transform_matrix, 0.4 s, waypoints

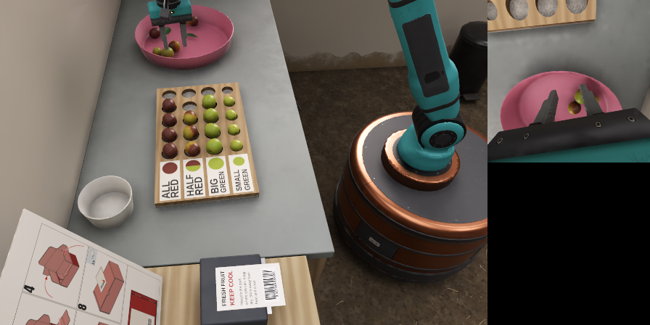R 895 -84 84, 0 1 -100, 96 26 0, 43. Camera 703 901 721, -1 -64 -77, -100 1 0
matrix: -0.265 0.964 -0.003 0.895 0.964 0.265 0.008 -0.084 0.009 -0.001 -1.000 0.084; gripper: 0.043

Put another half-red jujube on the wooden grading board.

matrix: -0.239 0.971 -0.004 0.914 0.971 0.239 0.000 -0.163 0.001 -0.004 -1.000 0.072
